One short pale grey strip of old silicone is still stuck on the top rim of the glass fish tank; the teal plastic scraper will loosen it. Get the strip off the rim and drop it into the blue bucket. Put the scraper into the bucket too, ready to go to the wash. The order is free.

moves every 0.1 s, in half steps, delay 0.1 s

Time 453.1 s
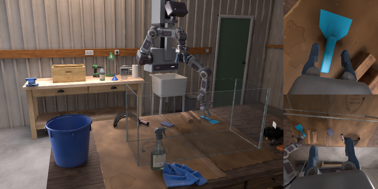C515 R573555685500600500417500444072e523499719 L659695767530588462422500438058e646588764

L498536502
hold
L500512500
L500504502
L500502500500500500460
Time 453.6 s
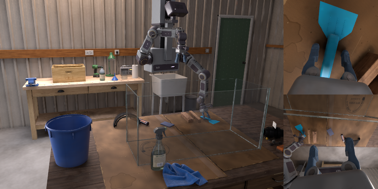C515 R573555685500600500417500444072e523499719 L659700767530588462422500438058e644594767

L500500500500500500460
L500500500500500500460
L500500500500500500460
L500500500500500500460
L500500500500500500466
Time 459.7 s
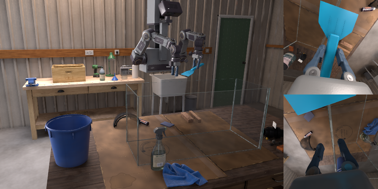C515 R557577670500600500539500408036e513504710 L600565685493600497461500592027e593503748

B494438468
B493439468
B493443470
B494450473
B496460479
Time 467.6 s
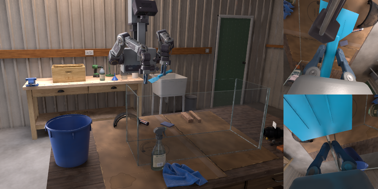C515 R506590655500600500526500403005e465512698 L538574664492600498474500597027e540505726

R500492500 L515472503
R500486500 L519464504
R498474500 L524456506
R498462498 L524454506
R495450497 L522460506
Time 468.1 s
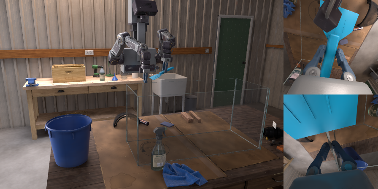C515 R506587655500600500526500403005e465511699 L542568665492600498474500597027e542503728

R491446498 L517470505
R489448498 L511482502
R489458498 L506490501
R494472499
hold
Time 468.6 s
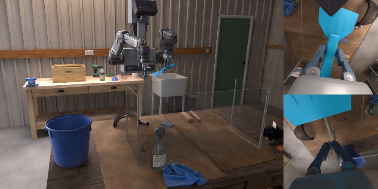C515 R504577654500600500526500403005e463507702 L544563665492600498474500597027e545502730

hold
hold
hold
B501499500
B503495499
B506489498
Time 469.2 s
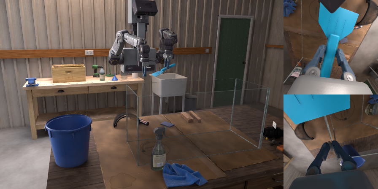C515 R504576654500600500526500403005e463506703 L544563665492600498474500597027e545502730

B509482497
B512475496
B514469494
B517464493
B520459492
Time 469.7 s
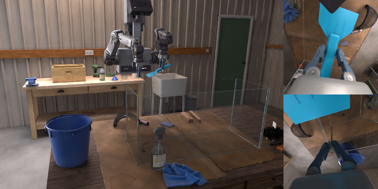C515 R492576645500600500524500403005e453506696 L532563655492600498476500597027e536502722

B522454492
B524449491
B526445490
B528442490
B529440489
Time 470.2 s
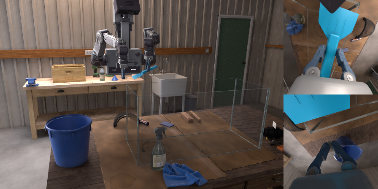C515 R465576627500600500521500402005e429506679 L506563635492600498479500598027e513502702

B530437489
B531435488
B531434488
B531434488
R500500500 B531434488
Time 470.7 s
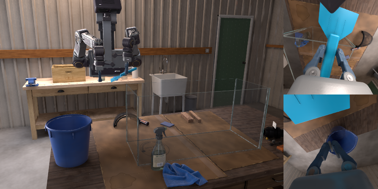C515 R433576606500600500517500402005e396506658 L474563613492600499483500599027e481502677

B531435488
B531436489
B530438489
B528440489
B526444490
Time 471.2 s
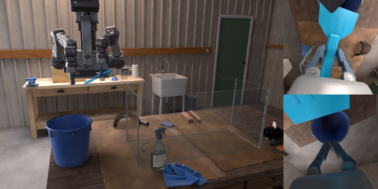C515 R396576584500600500513500401005e362507638 L438563590492600499487500599027e447502654

B525448491
B523452491
B521456492
B519461493
B516467494
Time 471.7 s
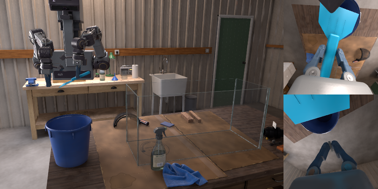C515 R366576568500600500510500400005e334507623 L408563572492600499491500600027e420502636

B513472495
B510478496
B508485497
B505491498
hold
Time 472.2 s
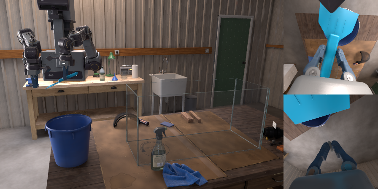C515 R351576560500600500508500400005e320507616 L392563564492600500493500600027e406502627

hold
hold
hold
hold
R510500508 L509504506500502500500
R520500518 L523512512500504498500
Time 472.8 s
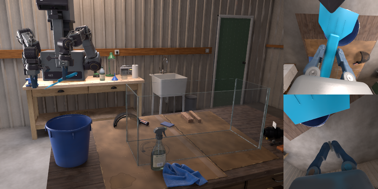C515 R350576560500600500508500400005e319507616 L392563563492600500493500600027e405502627

R542500537 L546524526499506496500
R562500555 L567534538500510492500
R582502574 L589544550500512490500
R594504583 L603550557500514488500e473488530
R597516589 L610554562500516488500e485486529
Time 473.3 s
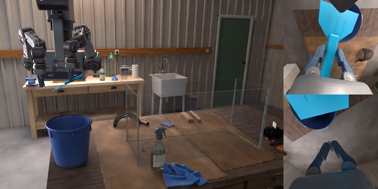C515 R359576568500600500508500400005e321505618 L401568569495600500498500600027e402500630

R597534587 L612556563500518488500e499486527
R579566572 L615556565497518486500e499492516
R562594555 L615556565497518486500e504494507
R537618533 L608552560497516486500e509496502
R520630518 L596548554500514488500e513500493
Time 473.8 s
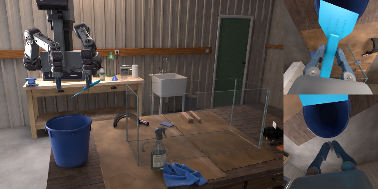C515 R376585584499600500508500400005e329507620 L424580581502600498509502600027e401498635

R508638509 L576538542500512490500
R501640504e520580445 L553528532500508492500
R500642500e515594440 L532516518
R498640498e508608437
R498642500e507620444
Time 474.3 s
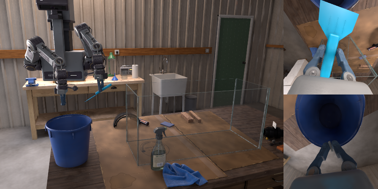C515 R379609586500600501508501400005e335521611 L438587589508600497517501599027e403498633

R498640500e505628452
R498634500e506624466
R498620500e506612478
R496594501e504590489
R496568501498500500528e503566493
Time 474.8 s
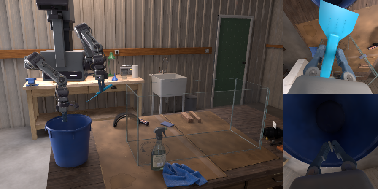C515 R379636586500600501508501400005e337545602 L439587590509600497517501599027e403498633

hold
R498520498
hold
hold
hold
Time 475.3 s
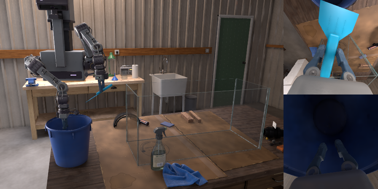C515 R379647586500600500508500400022e337554602 L439587590509600498517501599027e403498633

hold
hold
R498488500
R494472499
R487442498
R479414498 L498500500
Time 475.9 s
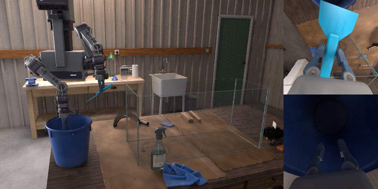C515 R379646586500600500508500400034e336552601 L439587590509600497517501599027e403498633

R465392497 L488502500
R447384492 L473506499500502498500e494498509
R420396487 L446514496499506496500e489494516
R397412484 L419520494499508496500e486494521
R380432479 L393526493499510494500e483494520
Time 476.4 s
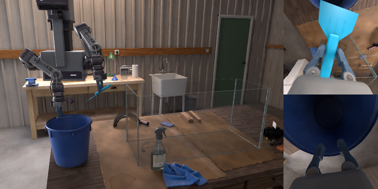C515 R372628585500600499508499400034e325536599 L437588590509600497518501598027e402498634

R369444477 L376528490499510494500e487496515
R365452476 L367530489498510492500e493498505
R363456476e379464516 L364532490498512492500e496504493
R371460477e388472522 L365540490498512492500e497514476
R382464479 L370548491499512494500e494526458
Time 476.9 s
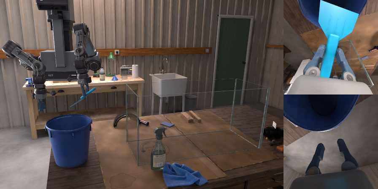C515 R348615580500600499508499400034e302525599 L414593587514599496524501597027e399497636

R407472484 L384568492497512495500e490542439
R433480489 L405588494497512495500e489558423
R462490493 L432608497e496574409
L459620498e507590403
L480628500e514602406
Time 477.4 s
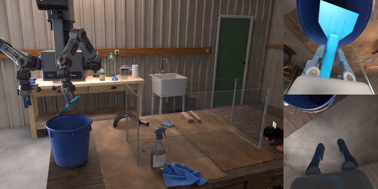C515 R328609577500600500508500400034e287521603 L390609585519598494532500595027e397506624

L492632500e516610413
L498634500e514618424
L500634502e514624434
L502634502e504624450
L503634504e497622464
